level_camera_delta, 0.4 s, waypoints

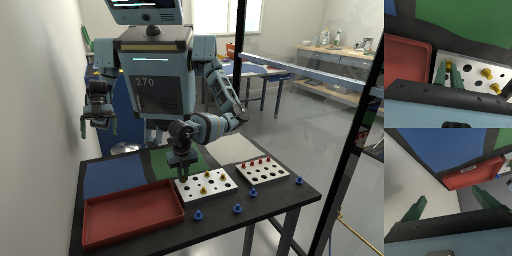R -387 429 808, 11 75 -66, 98 1 17, 110. L -45 577 710, 0 100 0, 93 -1 36, 12. Base. Camera 629, -1 45 89, 100 2 0

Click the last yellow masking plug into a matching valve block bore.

R500500499 L500511500500500500496
